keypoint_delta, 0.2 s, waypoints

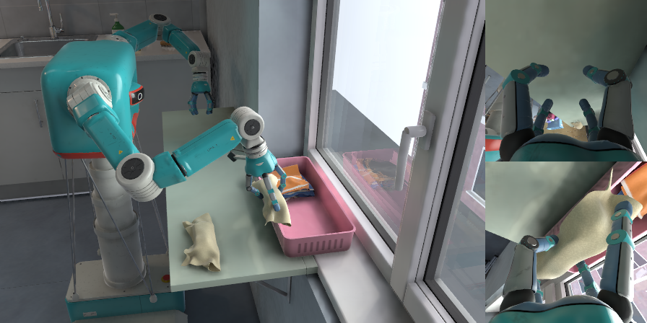R 67 628 1012, 28 96 5, 94 -28 17, 38, tips 0 -24 123, 85 0 117, 0 27 124, -84 0 118. L -174 679 1730, 4 94 -35, 77 19 61, 69, tips 0 41 123, 42 0 123, 0 -41 123, -41 0 123. Base. Camera 768, 0 47 88, 100 1 0

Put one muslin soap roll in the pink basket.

R519498508524494505495499500t500520490i500500500m500471486r499500500 L500500500503501503496499497t500500500i500500500m500500500r500500500 B500500500
